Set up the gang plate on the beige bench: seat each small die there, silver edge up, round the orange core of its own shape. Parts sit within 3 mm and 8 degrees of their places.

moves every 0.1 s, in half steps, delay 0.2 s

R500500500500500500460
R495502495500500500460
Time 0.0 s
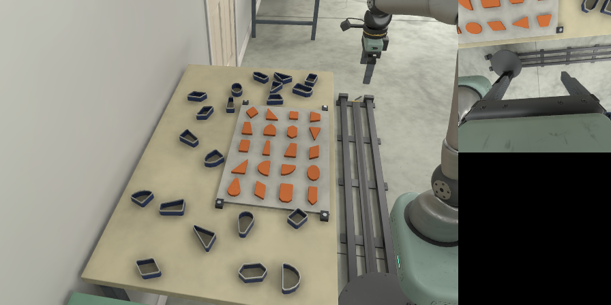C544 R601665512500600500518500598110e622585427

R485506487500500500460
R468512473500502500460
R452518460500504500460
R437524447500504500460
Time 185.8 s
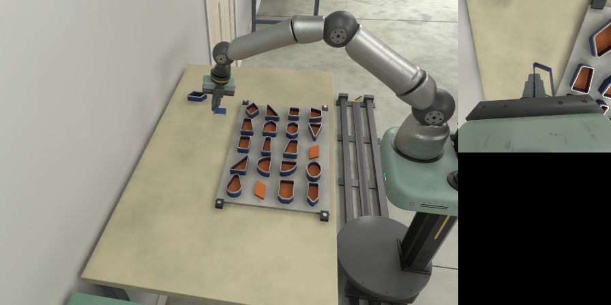C544 R475705523477597496597523507001e572622504

R487500484463496511500
R487500484463496511500
R485502485463496511500
R485504485464494513500
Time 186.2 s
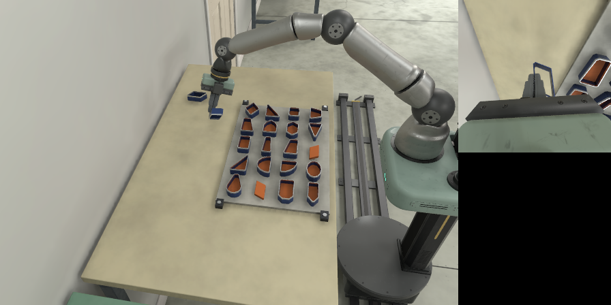C544 R472705521471592473595531503001e573625513

R485502485464494513500
R484502483466496513500
R486506482466496513500
R487510486470496512500
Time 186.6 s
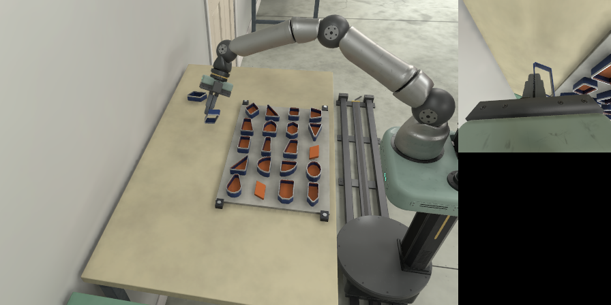C544 R469705517464577448592540497001e573634524

R489516488473496509500
R492524489481498508500
R495528493489500504500
R499528496
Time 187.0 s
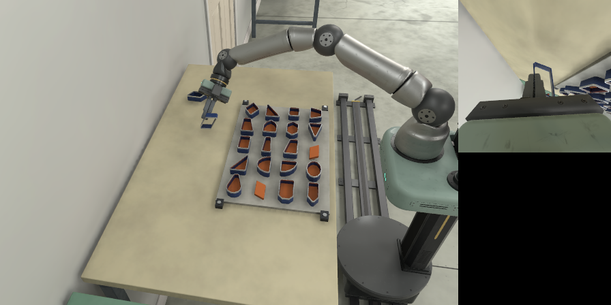C544 R466708514460561432588546490001e573645531

R500526498498500500500
R500518500
R500512500
hold
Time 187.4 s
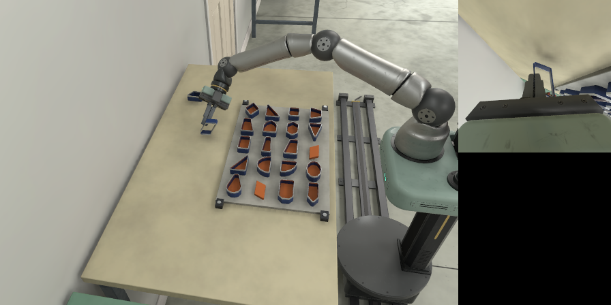C544 R465715513459558430588547488001e572651533

hold
hold
R500506502
R500514502
R500518500
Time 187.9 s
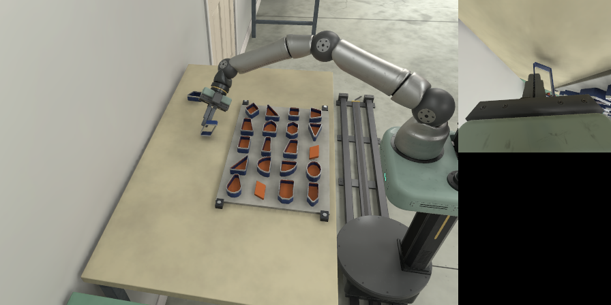C544 R465716513459558430588546488001e572651533

R500516498
R500514500
R500510500
R500506500
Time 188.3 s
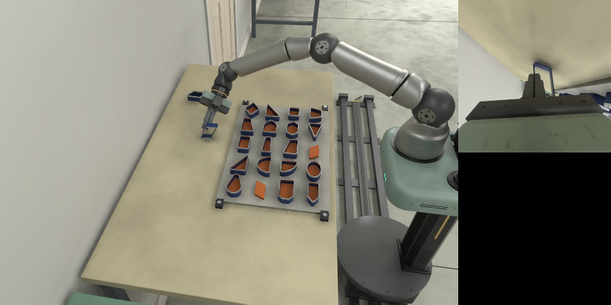C544 R465719513459558430588546488001e571654533

R500504500500498500500
hold
hold
R500500500500500500500
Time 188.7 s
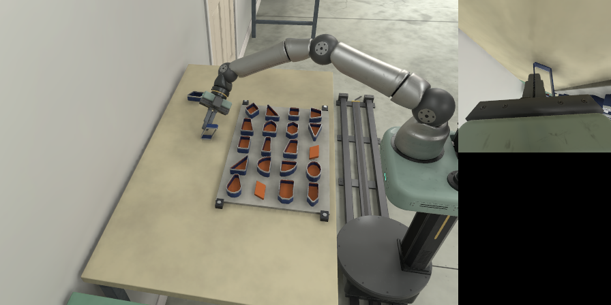C544 R465720513460558429588547489001e571654533

hold
hold
hold
R500500500500500500514
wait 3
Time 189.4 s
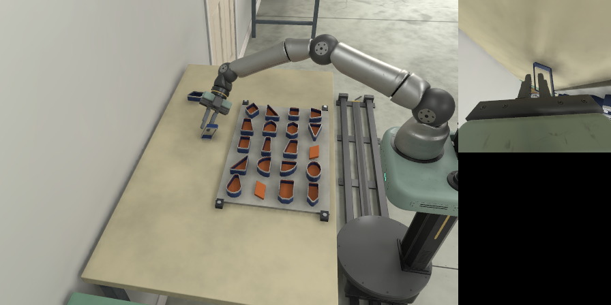C544 R465720513460558429588547489015e571654533

hold
R503496506
R509492513
R512486522
R513482524502500500500
R512482518508504498500
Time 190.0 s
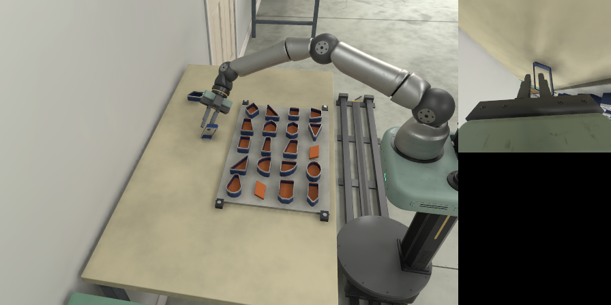C544 R466719515460558429588547489015e572653534

R512482508516508497500
R510482500524512497500
R510482498530516496500
R509480494534518496500
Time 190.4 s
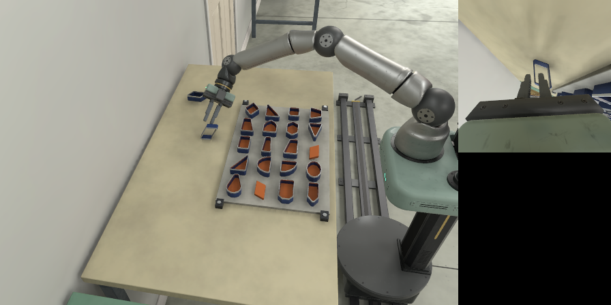C544 R469714518458564436588547489015e576642533

R509482492533518494500
R508484488533518494500
R505486485534518496500
R503488483534516496500
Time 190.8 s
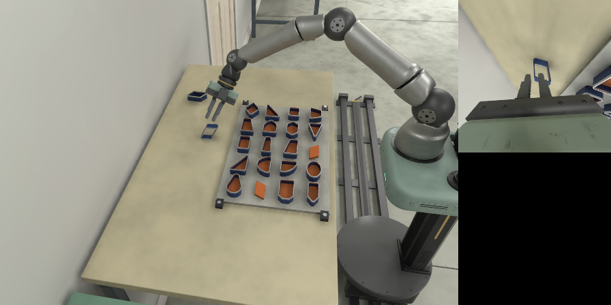C544 R471711517453577457588547489015e578628525

R502492481534516496500
R500494480534518496500
R500494478533518494500
R498498478533518494500
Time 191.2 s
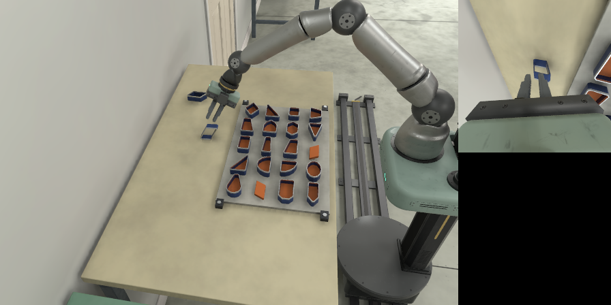C544 R472708514452586484588547489015e578615507

R496500478534518496500
R496502478534518496500
R496506478534518496500
R494508481534518496500
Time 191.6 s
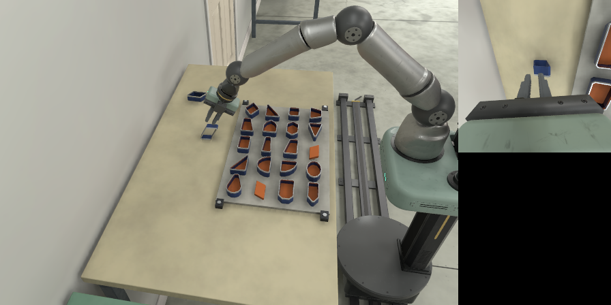C544 R471708508455588516588547488015e574613478

R493510483533518494500
R491510485533518494500
R491514485536518495500
R492516489536518495500
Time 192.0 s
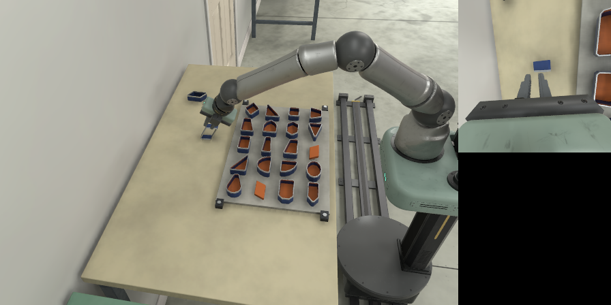C544 R470709504463582543588546488015e570623455

R491516494534518496500
R490516500530516496500
R492518502528514497500
R494514501520510498500
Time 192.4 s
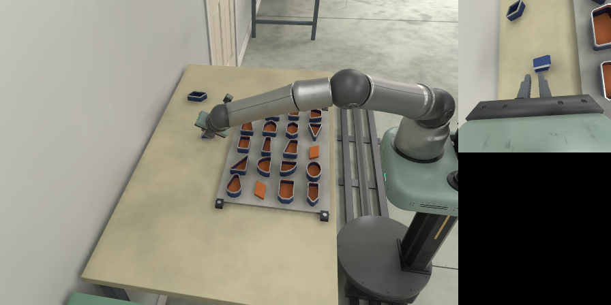C544 R468712503471571564588546488015e566636444

R496510501512506498500
R498504502506502499500
R500502502
hold
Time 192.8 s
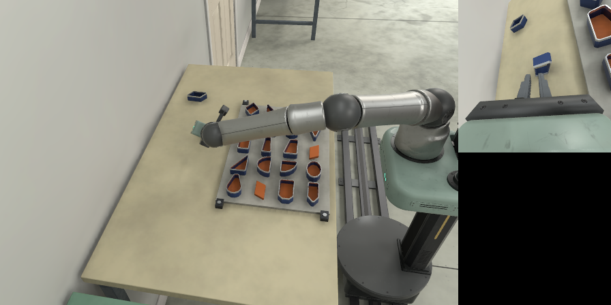C544 R467715503479560577588546488015e563649440

hold
R496516519
R491530538
R491528536
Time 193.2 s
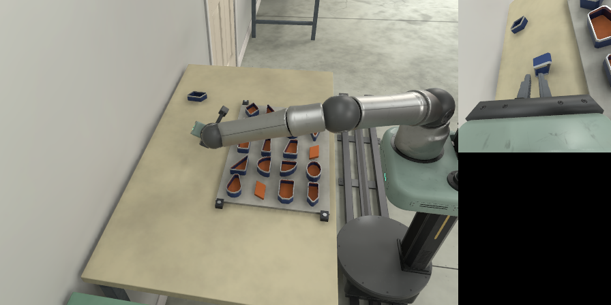C544 R467715503478560577588547489015e562650440

R494516520
R498508509
hold
hold
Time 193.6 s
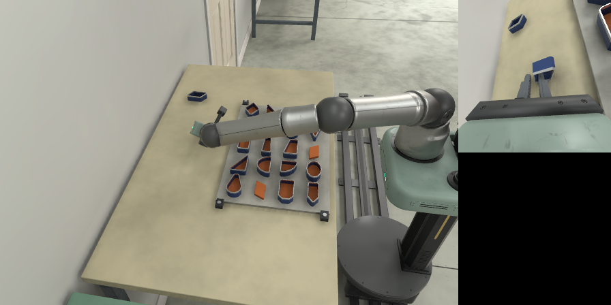C544 R465720510478560577588546489015e560653443

R500498500500500500485
hold
hold
hold
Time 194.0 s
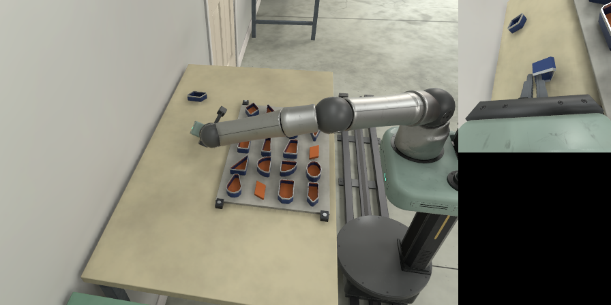C544 R465720510478560577588546489001e560653444

R500490500
R500470500
R500456500
R500452500
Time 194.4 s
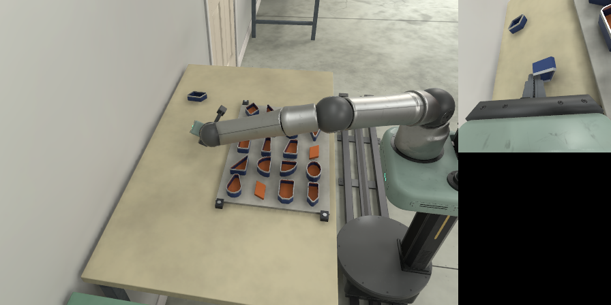C544 R465719510478560577588546488001e560653444

R504458497498500500500
R513464495494498499500
R529474492487496498500
R544486487479496498500
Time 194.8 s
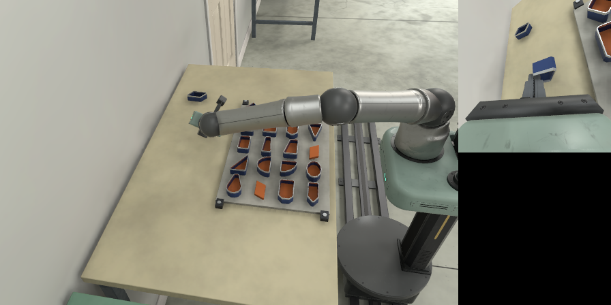C544 R466708510478562576588546488001e563644444

R558494483471496495500
R570496480464494495500
R575496479463492497500e555396544
R575496479463492497500
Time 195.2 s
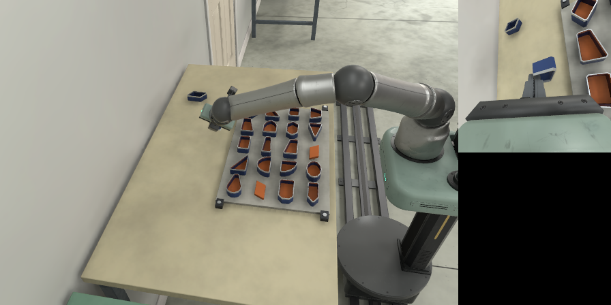C544 R477706507477574563589542483001e569631445

R575496477462492495500
R575498477462494495500
R575500477462494495500
R575500477462492495500
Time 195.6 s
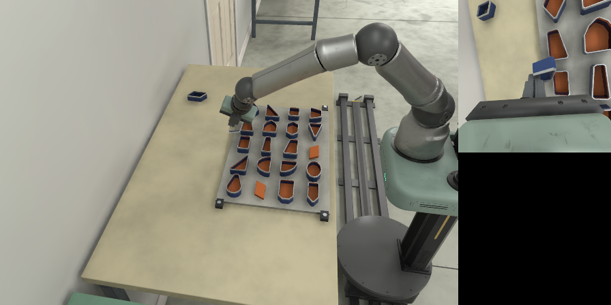C544 R493705502476589538592534478001e581610456

R575500477462492495500
R575502477462492495500
R575504477462494495500
R575504477460494495500
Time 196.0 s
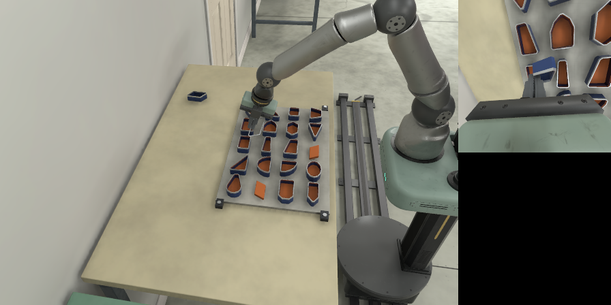C544 R510705497477597510594525476001e593597470

R575504477461492497500
R575506477461492497500
R575506477460492495500
R573508478462492495500
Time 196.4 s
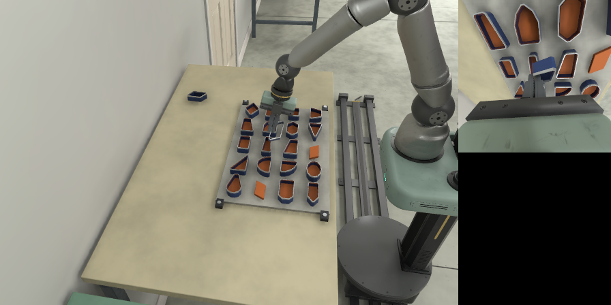C544 R529706491480595478596514476001e606590485

R575508477463492497500
R577508475461492497500
R569508479463494497500
R559508480469494496500
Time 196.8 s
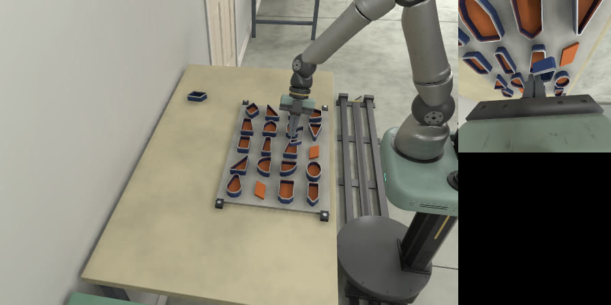C544 R544708486484587454597507478001e609589490

R546510487477494496500
R531516490484496499500
R517522495490498500500
R508526498
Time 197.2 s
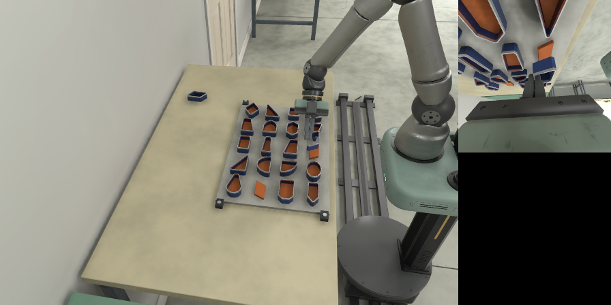C544 R556711482487575435598501482001e608591498

R502522500
R500514500
R500508500
hold
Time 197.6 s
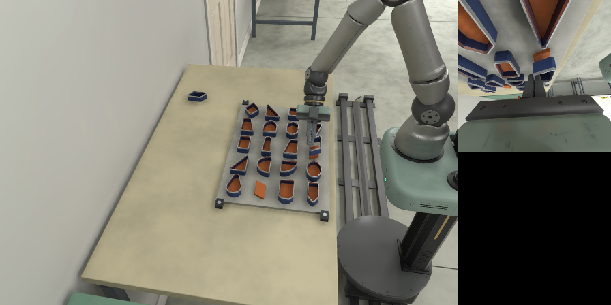C544 R557715482488574434598500482001e605593500

hold
hold
R498508500
R498514500
R498516500
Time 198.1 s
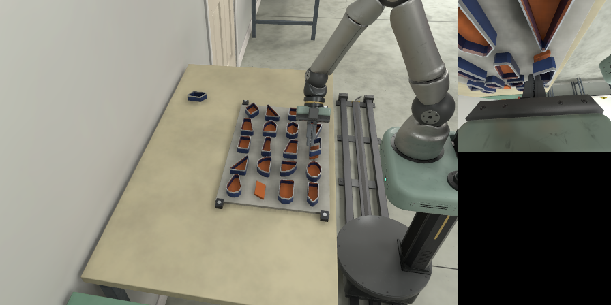C544 R557716482488574434598500482001e604594500

R500514500
R500514500
R500512500
hold
